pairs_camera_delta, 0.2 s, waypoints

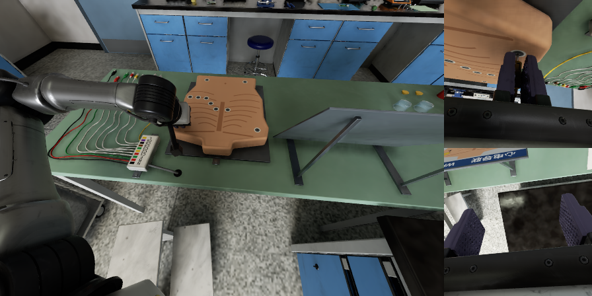R 565 -38 60, 2 16 99, 100 5 -3, 94. L -136 -84 475, -1 8 100, -100 2 -1, 11. Camera 428, 0 -56 -83

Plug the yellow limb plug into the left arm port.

R: position x=+0 y=+0 z=+0 | L: position x=+0 y=+4 z=+4 rotation rx=-0.1 ry=+0.0 rz=+0.0 grip=-11
